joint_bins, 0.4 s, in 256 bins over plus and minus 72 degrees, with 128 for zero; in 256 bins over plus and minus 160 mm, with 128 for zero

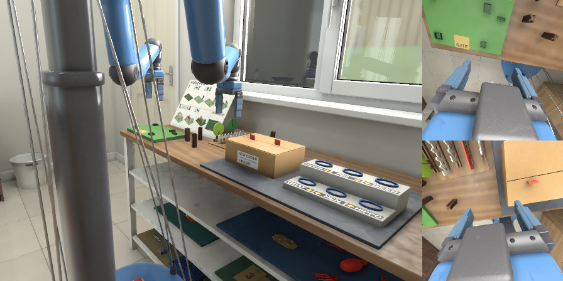R joints -37 19 86 0 -105 37, 456 67 184, 0 0 -100, 0 -100 0, 94. L joints 41 2 113 0 -115 -41, 346 452 209, 0 0 -100, 0 -100 0, 94. Torso joints 768. Base. Camera -309 -744 372, 62 74 -26, 77 -64 3

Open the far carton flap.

129 126 131 127 129 127 146 129 128 127 128 128 128 255 128 128 128 128
